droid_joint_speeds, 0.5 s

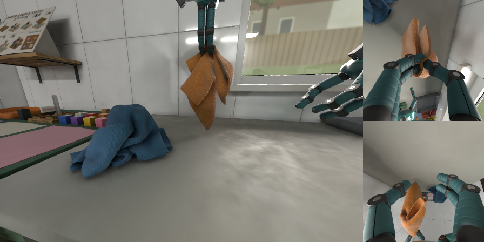R joints 81 81 -45 98 121 -68 -150, 538 -202 893, 6 65 -76, -100 0 -8, 52, tips 0 -35 146, 12 34 147, -12 34 147. L joints 131 47 -67 80 -89 101 62, 590 57 1045, 26 0 -97, 97 0 26, 0, tips 0 6 142, 12 -5 144, -12 -9 145. Torso joints 363. Base. Head 15 15. Camera 183 24 933, 93 25 -26, 26 -97 0

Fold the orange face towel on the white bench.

[-0.12, -0.06, 0.14, -0.01, -0.07, -0.05, 0.02, 0.59, 0.000, 0.000, 0.000, 0.000, 0.000, 0.000, 0.000, 0.000, 0.000, -0.03, -0.01, 0.01, 0.00, -0.01, 0.00, 0.00, 1.00, 0.000, 0.000, 0.000, 0.000, 0.000, 0.000, 0.000, 0.000, 0.000, 0.015, 0.000, 0.000, 0.000, 0.00, 0.00]
